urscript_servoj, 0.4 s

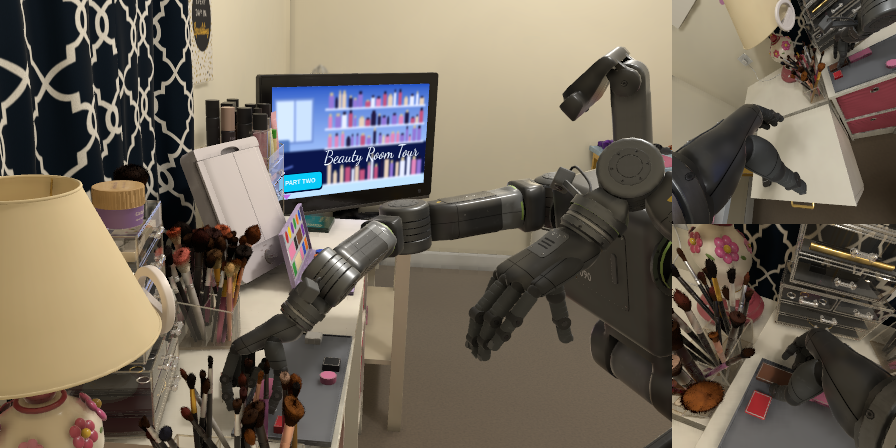R joints 96 2 -86 54 49 -60 90, 733 67 34, 14 39 -91, 94 -35 -1, 28, tips 15 17 124, 15 77 125, 6 43 74, -10 40 66, -21 39 59. L joints 114 74 -65 124 85 -94 48, 444 308 227, 0 0 -100, -100 0 0, 96, tips 15 12 123, 21 -106 124, 4 -106 125, -13 -107 122, -28 -104 102. Torso joints 145. Camera 837 956 568, -24 -93 -28, -97 24 3
servoj([1.6785, 0.0297, -1.4940, 0.9444, 0.8546, -1.0488, 1.5760]) # right
rq_move(181) # right
set_thumb([0.015, 0.017, 0.124]) # right
set_index([0.015, 0.077, 0.125]) # right
set_middle([0.006, 0.043, 0.074]) # right
set_ring([-0.010, 0.040, 0.066]) # right
set_little([-0.021, 0.039, 0.059]) # right
servoj([1.9970, 1.2970, -1.1394, 2.1704, 1.4751, -1.6372, 0.8443]) # left
rq_move(0) # left
set_thumb([0.015, 0.012, 0.123]) # left
set_index([0.021, -0.106, 0.124]) # left
set_middle([0.004, -0.106, 0.125]) # left
set_ring([-0.013, -0.107, 0.122]) # left
set_little([-0.028, -0.104, 0.102]) # left
set_torso([0.145])

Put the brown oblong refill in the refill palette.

servoj([1.6586, 0.0267, -1.4970, 0.9333, 0.8432, -1.0277, 1.5696]) # right
rq_move(216) # right
set_thumb([0.015, 0.024, 0.124]) # right
set_index([0.015, 0.070, 0.125]) # right
